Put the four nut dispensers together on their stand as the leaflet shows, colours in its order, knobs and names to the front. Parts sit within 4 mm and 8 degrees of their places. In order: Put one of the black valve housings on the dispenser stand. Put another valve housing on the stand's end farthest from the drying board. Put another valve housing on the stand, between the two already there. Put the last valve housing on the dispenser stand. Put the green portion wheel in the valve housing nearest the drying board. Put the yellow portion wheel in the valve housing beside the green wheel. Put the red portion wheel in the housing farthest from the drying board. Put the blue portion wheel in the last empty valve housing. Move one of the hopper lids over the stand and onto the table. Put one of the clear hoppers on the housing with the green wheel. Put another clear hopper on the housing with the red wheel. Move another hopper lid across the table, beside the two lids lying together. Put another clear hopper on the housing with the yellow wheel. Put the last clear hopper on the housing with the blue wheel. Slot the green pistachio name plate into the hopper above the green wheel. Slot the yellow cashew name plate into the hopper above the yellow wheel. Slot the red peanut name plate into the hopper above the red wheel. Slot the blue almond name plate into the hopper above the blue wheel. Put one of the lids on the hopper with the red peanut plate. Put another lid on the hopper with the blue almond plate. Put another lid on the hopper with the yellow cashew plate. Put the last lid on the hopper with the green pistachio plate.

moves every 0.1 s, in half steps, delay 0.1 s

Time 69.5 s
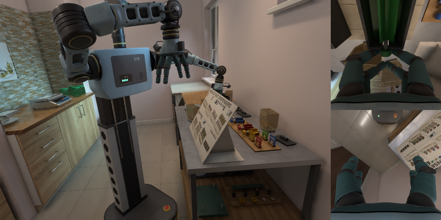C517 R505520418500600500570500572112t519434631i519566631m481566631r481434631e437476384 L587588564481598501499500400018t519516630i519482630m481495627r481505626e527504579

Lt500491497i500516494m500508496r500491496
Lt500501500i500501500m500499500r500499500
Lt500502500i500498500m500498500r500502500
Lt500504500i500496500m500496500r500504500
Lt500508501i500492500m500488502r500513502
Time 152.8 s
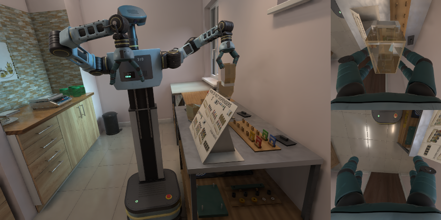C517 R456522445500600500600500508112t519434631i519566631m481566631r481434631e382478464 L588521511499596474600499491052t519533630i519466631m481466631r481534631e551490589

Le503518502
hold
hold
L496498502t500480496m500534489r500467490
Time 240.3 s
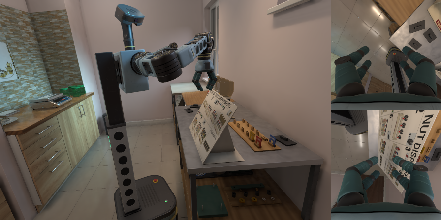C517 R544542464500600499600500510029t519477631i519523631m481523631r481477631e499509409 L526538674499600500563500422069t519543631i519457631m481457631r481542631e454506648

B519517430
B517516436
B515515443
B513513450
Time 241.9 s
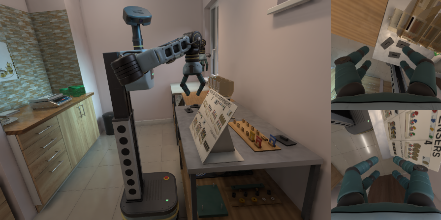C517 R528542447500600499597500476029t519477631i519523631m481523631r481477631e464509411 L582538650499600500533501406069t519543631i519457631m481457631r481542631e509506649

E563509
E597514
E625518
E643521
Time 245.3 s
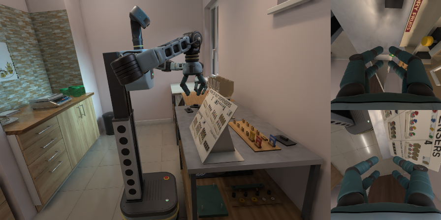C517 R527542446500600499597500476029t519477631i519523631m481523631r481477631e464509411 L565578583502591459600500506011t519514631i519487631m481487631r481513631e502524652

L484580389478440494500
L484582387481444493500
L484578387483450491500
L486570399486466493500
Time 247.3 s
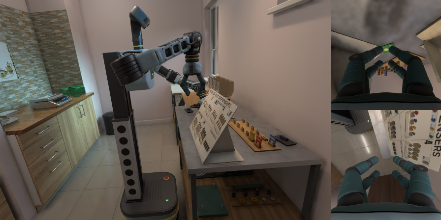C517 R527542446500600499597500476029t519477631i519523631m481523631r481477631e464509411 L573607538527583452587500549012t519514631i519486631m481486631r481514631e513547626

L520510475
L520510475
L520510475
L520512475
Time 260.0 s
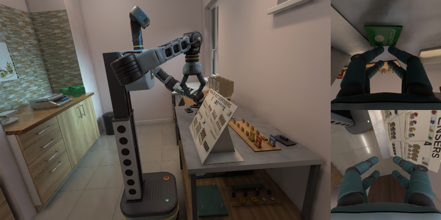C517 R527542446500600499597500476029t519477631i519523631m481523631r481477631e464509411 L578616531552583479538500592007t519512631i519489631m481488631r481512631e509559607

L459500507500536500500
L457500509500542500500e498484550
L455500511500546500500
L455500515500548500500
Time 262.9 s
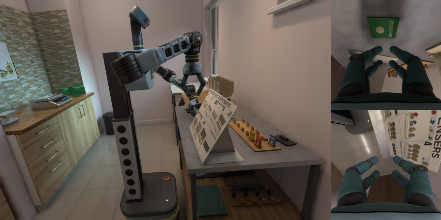C517 R527542446500600499597500476029t519477631i519523631m481523631r481477631e464508411 L554611546523583449592499540022t519520634i519481633m481481633r481519633e505544639

Lt500538497i500458497m500458497r500541497
Lt500525495m500473495
hold
Lt500505499r500506498
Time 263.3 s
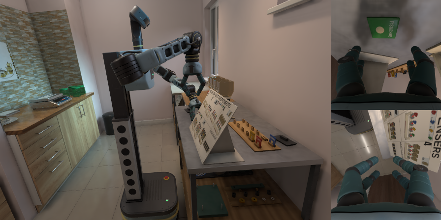C517 R527542446500600499597500476029t519477631i519523631m481523631r481477631e464508411 L554611546523583449592499540110t519563632i519437632m481437632r481562633e505544639

hold
L498500502500504500500t500487500i500511499m500511500r500489499
L496498504502512502500t500488500m500512500
L494498506508524503500t500489500m500511500r500489500
L489498507514540505500t500490499i500510499m500510499r500489499
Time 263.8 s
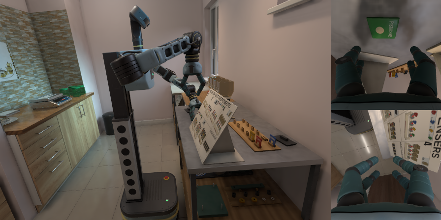C517 R527542446500600499597500476029t519477631i519523631m481523631r481477631e464508411 L554611546522583449592499538099t519556632i519442632m481442632r481558632e505544639

L489498507520554505500t500489498i500511500m500511500r500489499
L487498507526566504500t500489494i500512495m500511495r500489495
L488498505528574502500t500486486i500512489m500512489r500487488e551474460
L486496505528578500500t500486484i500517483m500516483r500484483
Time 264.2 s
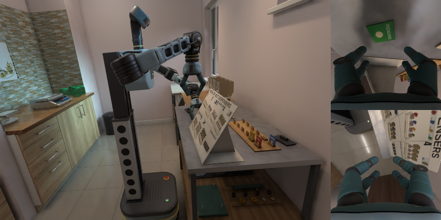C517 R527542446500600499597500476029t519477631i519523631m481523631r481477631e464508411 L552611547507588453599499512074t519544629i519454631m481454631r481546630e510541636

L485496507528578498500t500494497i500507499m500507499r500494499
L485496507529578494500t500494499i500515496m500515496r500486496
L487498507529578490500t500500499i500502497m500502497r500499498
L485498507527578486500t500492494i500511493m500511493r500489493
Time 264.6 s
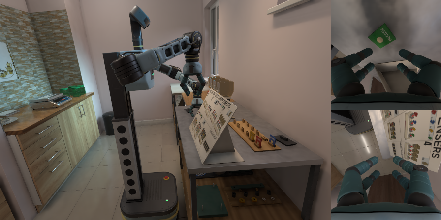C517 R528542446500600499597500476029t519477631i519523631m481523631r481477631e464509411 L550611548490595469595499469049t518532620i519467622m481467622r481533622e517537629

L485498507525578484500t500487492i500517491m500517491r500483490
L483498507523576482500t500500497i500499495m500499495r500501495
L483500509522574480500t500500498i500500497m500500497r500500497
L481500509518570479500t500508501i500490499m500490499r500510500
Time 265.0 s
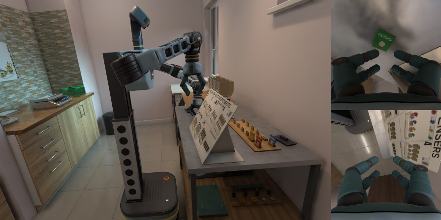C517 R527542446500600499597500476029t519477631i519523631m481523631r481477631e464509411 L547611550489599488572500431025t518522612i519481614m481481614r481519613e522534623

L483502509513558481500t500504501i500494500m500494500
L483502509509542487500
L487502507505524492500
L492502505502512496500
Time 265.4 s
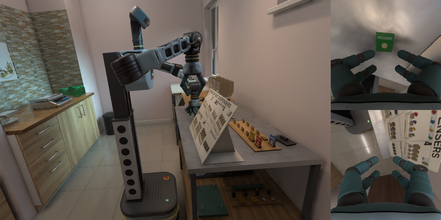C517 R527542446500600499597500476029t519477631i519523631m481523631r481477631e464509411 L545611551498600499544500410041t519529614i519472613m481472613r481528613e524532621

hold
L498500502
hold
hold
L498512502
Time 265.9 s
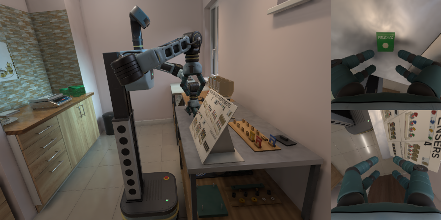C517 R527542446500600499597500476029t519477631i519523631m481523631r481477631e464509411 L544611552500600500539501408042t519529614i519471613m481471614r481529613e524532621

L498526504
L496542504498498500500
L498548504
L498544502
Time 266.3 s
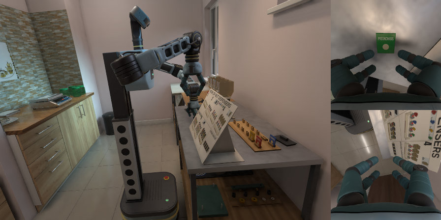C517 R527542446500600499597500476029t519477631i519523631m481523631r481477631e464509411 L544615552499600500539501408042t519529614i519471613m481471614r481529613e523534621

L498536502
L498522502
hold
L498502502
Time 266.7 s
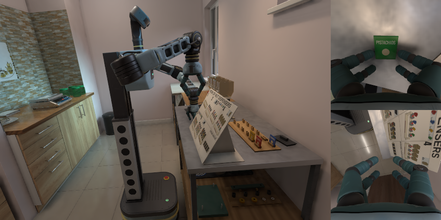C517 R527542446500600499597500476029t519477631i519523631m481523631r481477631e464509411 L544621552499600500540500408042t519529614i519471613m481471614r481529613e522537619

hold
hold
L498502502t500499499m500500499
L498506500
L498510500500502498500
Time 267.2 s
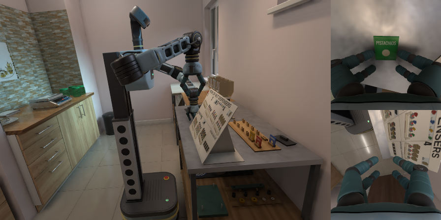C517 R527542446500600499597500476029t519477631i519523631m481523631r481477631e464509411 L544622552499600500540500408042t519529613i519471613m481471613r481529613e522537619

L500512500
L500512500
L498500502
L498498502
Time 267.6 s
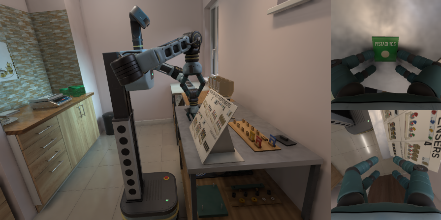C517 R527542446500600499597500476029t519477631i519523631m481523631r481477631e464509411 L544623552500600500539500408041t519528613i519471613m481472613r481529613e522537619

hold
hold
hold
hold
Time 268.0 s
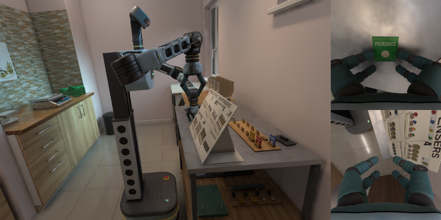C517 R528542446500600499597500476029t519477631i519523631m481523631r481477631e464509411 L544623552500600500539500408041t519528613i519471613m481472613r481529613e522537619

Li500501499m500501500r500499499
hold
L500500502
hold
L498502502t500499499i500501499m500501499r500499499
L498500502t500496498i500504499m500503499r500496499
Lt500498499
Lt500497499i500505498m500505498r500495498
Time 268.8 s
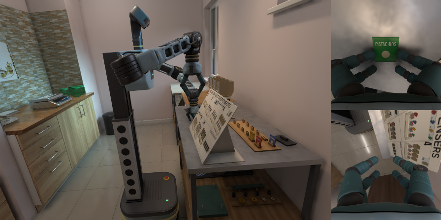C517 R527542446500600499597500476029t519477631i519523631m481523631r481477631e464509411 L544623552500600500539500408036t519526611i519474612m481474612r481526612e522537619

Lt500498499i500504498m500504498r500496498
L498500502i500503498m500503498r500497498
Lt500497497i500504497m500504497r500496497
L498502502m500503497
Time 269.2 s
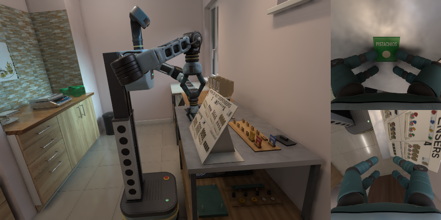C517 R527542446500600499597500476029t519477631i519523631m481523631r481477631e464509411 L544623552500600500539500408032t519525611i519477610m481478610r481522610e522537619

Li500504497
hold
L498502502
hold
hold
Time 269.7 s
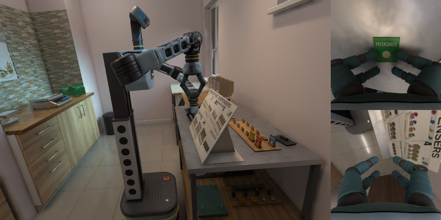C517 R527542446500600499597500476029t519477631i519523631m481523631r481477631e464509411 L544624552500600500539500408032t519525609i519477609m481480607r481519608e522538619

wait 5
L498502502
hold
hold
hold
hold
L500500502
hold
hold
hold
L498502502
hold
hold
L498496502
L498490502
L498482502
L498476500
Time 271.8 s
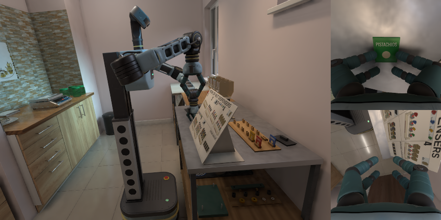C517 R527542446500600499597500476029t519477631i519523631m481523631r481477631e464509411 L544623552500600500539500408032t519524609i519477609m481480607r481519608e522538619

L498472500
L498472502
L498480502
hold
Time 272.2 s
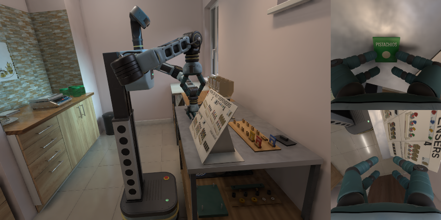C517 R527542446500600499597500476029t519477631i519523631m481523631r481477631e464509411 L544619552500600500539500408032t519524609i519477609m481480607r481519608e522536620

hold
L500498502
hold
hold
R505498514500502502500t500505500i500496500m500495500r500504500 L500488502500502498500
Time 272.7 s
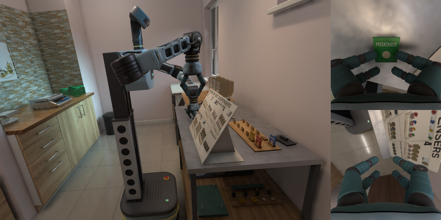C517 R527542446500600499597500476029t519477631i519523631m481523631r481477631e464509411 L544618552500600500539500408032t519524609i519477609m481480607r481519608e523535620

R514496527502504504500 L502474500500504496500
R526494550503510508500t500505500i500496500m500495500r500504500 L506452500503514492500
R537494567503514512500i500497499m500496499r500503499 L510434501505524486500
R544494580505518516500t500508497i500488496m500487495r500512496 L514420501507532483500
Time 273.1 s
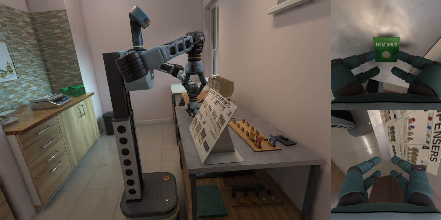C517 R530542451497600501596503472021t519482631i519519631m481518631r481481631e468507411 L545613552503600500535499406032t519524609i519477609m481480607r481519607e523534621

R548492584507520517500t500502499i500497499m500496499r500503499 L516414501506536478500
R550492586509522519500t500506498i500491497m500491497r500509497 L516412501506540476500
R548490584509522519500t500496501i500504502m500506502r500496502 L514412501504542474500
R548490584511524519500t500497501m500506502 L514412501502544474500
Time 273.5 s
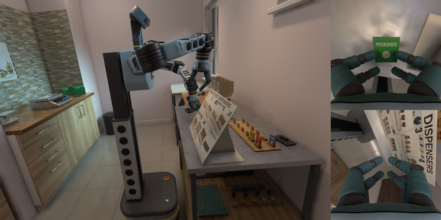C517 R538541464486599505591515462008t519487629i519512628m481510629r481488628e485500414 L548599552516599502515499401032t519524609i519477609m481480607r481519607e525526623

R548490586511524519500t500496502e585470546 L514414503502544472500
R550492586513526519500 L514414503500546472500
R550492584513526519500 L516414503498548470500
R550494584515526519500 L516412503494550469500
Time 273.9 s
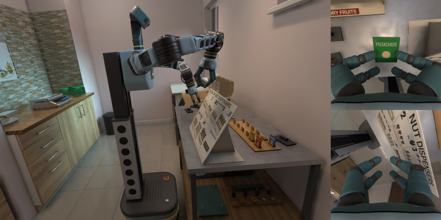C517 R547539478476596513583527451017t519483631i519516631m481516631r481484631e500496421 L551585552531595496489500401032t519524609i519477609m481480607r481519607e525518628

R548494584517526519500 L516412503492550469500
R548494584517526517500 L516412503488552469500
R548494584517526517500 L516414503486552471500e457462563
R548494582517526515500 L516414503484552471500e451466565
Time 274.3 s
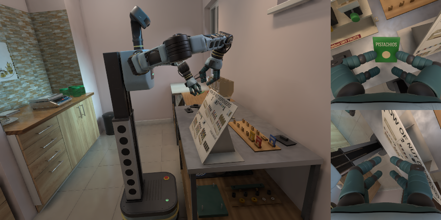C517 R555538492467591525571541443017t519483631i519517631m481517631r481483631e511495430 L554571552544588481460500408032t519524609i519477609m481480607r481519607e521511636

R550494582517526515500 L516414505484550473500
R548494582517526513500 L516412505482550475500
R548496582517524513500 L514412505480548476500
R548496582517524511500 L514416505480546478500i500505497
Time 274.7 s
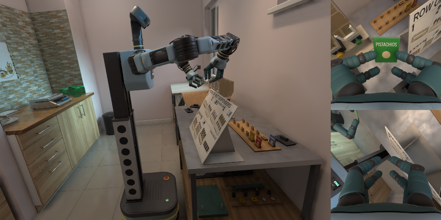C517 R563537506463585538558553438017t519483631i519517631m481517631r481483631e519496440 L557556552548578460436500423032t519524609i519477609m481480607r481519607e512506646

R548498582517522511500 L512422505479542480500
R548500582515520509500e539512571 L512440505483534487500
R546504580514516507500e531512571 L510460505487524491500
R539506571510512503500e529508568 L508480503492514495500
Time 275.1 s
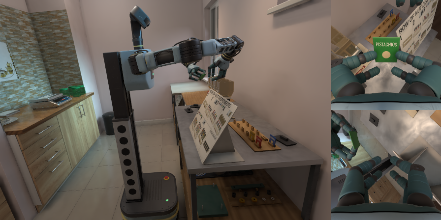C517 R571537519462579549547562437017t519483631i519517631m481517631r481483631e526498450 L559544552544568442420500440032t519525609i519477609m481480607r481519607e504504654

R528504558
R511494543
R496486530
R486478523
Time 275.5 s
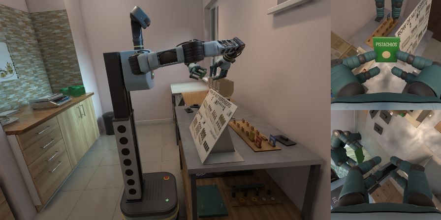C517 R576538529463577553543564437017t519483631i519517631m481517631r481483631e530499460 L560543553542566438418500443032t519525609i519477609m481480607r481519607e502504655

R482476521
R480476523
R480476523
R480476523
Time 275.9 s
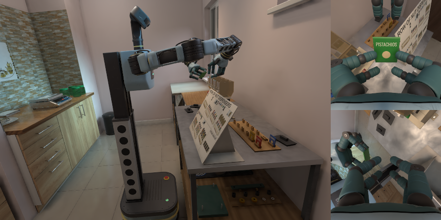C517 R573534533464577553544564437017t519483631i519517631m481517631r481483631e530497460 L560543552542566438418499443032t519525609i519477609m481480607r481519607e502504655

R482476523
R482476523
R480476523
R480476523
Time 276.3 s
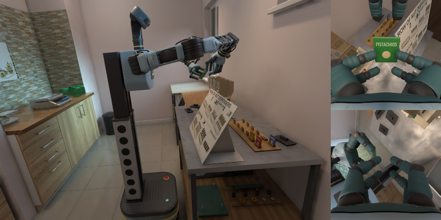C517 R571530537464577553544564437017t519483631i519517631m481517631r481483631e530496461 L560543552542566438418499443032t519525609i519477609m481480607r481519607e502504655

R480476521
R483478519
R485480517
R489486511
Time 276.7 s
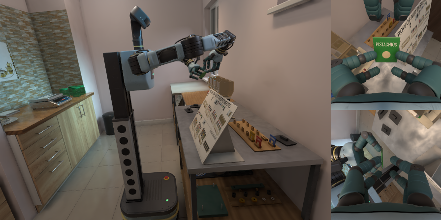C517 R568527541464577553544564437017t519483631i519517631m481517631r481483631e530494462 L560543552542566438418499443032t519525609i519477609m481480607r481519607e502504655

R492492505
hold
hold
hold
hold
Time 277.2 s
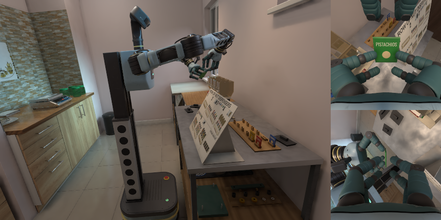C517 R567525542464577553544564437017t519483631i519517631m481517631r481483631e530493462 L560543552542566438418499443032t519525609i519477609m481480607r481519607e502504655

hold
L496498496
R496500496
hold
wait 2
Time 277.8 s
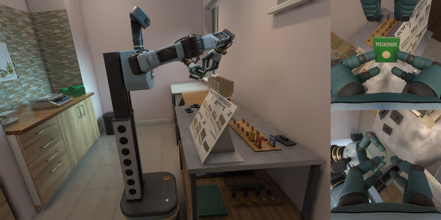C517 R567525542464577553544564437017t519483631i519517631m481517631r481483631e530493462 L560543552542566438418499443032t519525609i519477609m481480607r481519607e502504654

R498498500
hold
R496502502
R491510507502500502500
R487520513
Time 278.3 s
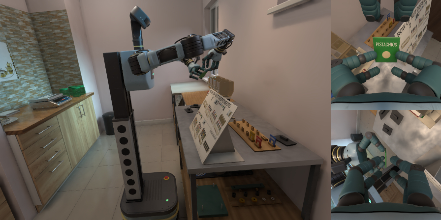C517 R567526542464577553544564437017t519483631i519517631m481517631r481483631e530493462 L560543552542566438418499443032t519525609i519477609m481480607r481519607e502504654

R485526519504498504500
R485528519e504512506
R485526517e504508506
R489518511502500502500
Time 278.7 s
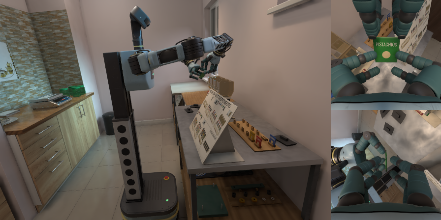C517 R565530545462575554543566438017t519483631i519517631m481517631r481483631e530496463 L560543552542566438418499443032t519525609i519477609m481480607r481519607e502504654

hold
hold
hold
hold
R496500500500500498500
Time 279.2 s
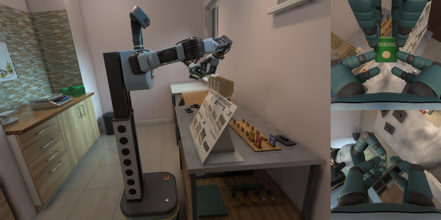C517 R564532546461574554542567439017t519483631i519517631m481517631r481483631e530496463 L560543552542566438418499443032t519525609i519477609m481480607r481519607e502504654

Rt500505500i500496500m500496500r500504500
hold
Rt500505500m500496500
Rt500505500i500496500m500496500r500504500
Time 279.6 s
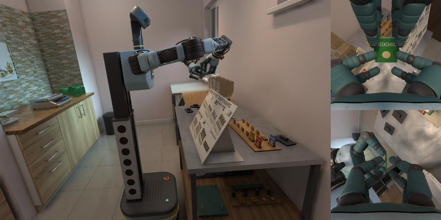C517 R564532546462575554543566439010t519487631i519514631m481514631r481486631e530496463 L560543552542566438418499443032t519525609i519477609m481480607r481519607e502504654

Rt500505500i500496500m500496500r500504500
Rt500505500i500496500m500496500r500504500
Rt500505499i500496500m500496500r500504500
Rt500501499i500496500m500496500r500504500
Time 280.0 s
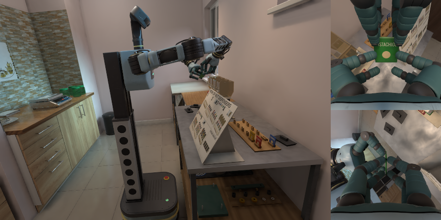C517 R564532546462575554543566439001t519493631i519510631m481510631r481491631e530496463 L560543552542566438418499443032t519525609i519477609m481480607r481519607e502504654

Ri500501500m500501500r500504500
Rt500501500i500499500m500499500r500502500 L496500500500500498500
Rt500505499i500494498m500494498r500505498
Rt500508497i500488495m500487495r500509496
Rt500510495i500485493m500484493r500513493 L498498498
